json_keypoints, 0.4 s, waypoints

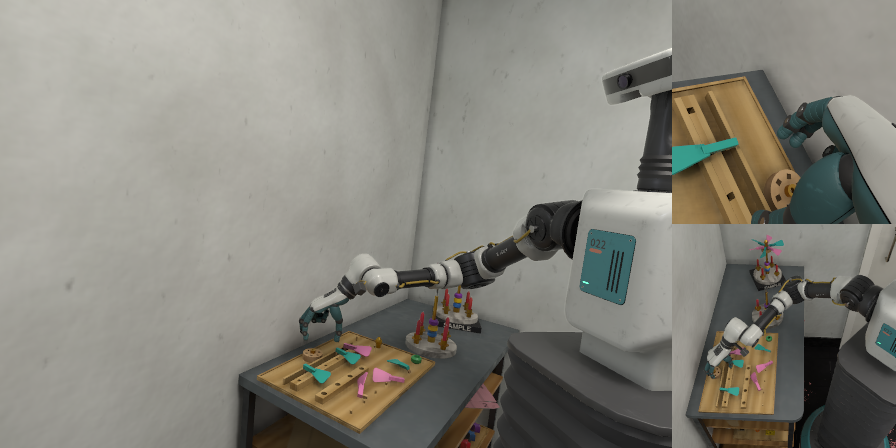R 428 -503 106, 0 0 -100, 98 -21 0, 70, tips 15 4 124, 24 89 126, 7 89 125, -10 40 66, -21 39 60. Base. Camera 635 516 545, -21 -97 -12, -98 20 9
{"arm": {"points": [427.5, -503.2, 226.2, 384.1, -494.0, 106.0, 471.9, -512.7, 106.4], "thumb": [15.2, 4.3, 124.3], "index": [23.7, 89.2, 125.5], "middle": [6.6, 89.0, 125.1], "ring": [-9.8, 40.2, 65.9], "little": [-21.5, 38.7, 59.8]}, "base": [0.0, 0.0, 0.000]}

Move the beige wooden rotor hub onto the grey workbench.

{"arm": {"points": [439.1, -543.8, 203.9, 396.3, -554.3, 83.7, 483.2, -533.2, 84.2], "thumb": [15.2, 4.4, 124.3], "index": [23.7, 89.4, 125.5], "middle": [6.6, 89.2, 125.1], "ring": [-9.8, 40.1, 65.4], "little": [-21.3, 38.6, 59.8]}, "base": [0.1, -0.1, 0.001]}
